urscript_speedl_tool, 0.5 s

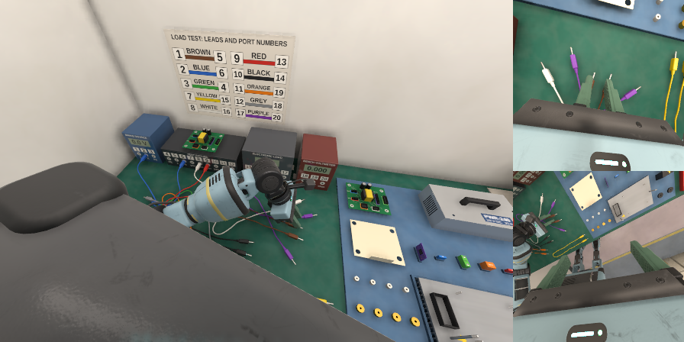R 340 123 117, 0 100 0, 89 0 -46, 110. L 125 549 305, 48 87 -11, -25 1 -97, 22. Base. Head 28 47. Camera 616, 0 73 68, 100 0 0

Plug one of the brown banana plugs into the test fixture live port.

speedl(in_tool([0.000, 0.000, 0.000, 0.00, 0.00, 0.00]), a=5) # right
rq_move(0) # right
speedl(in_tool([-0.011, 0.042, 0.017, -0.15, 0.01, 0.26]), a=5) # left
rq_move(197) # left
set_base([0.000, 0.000, 0.000])
set_head([0.00, 0.00])
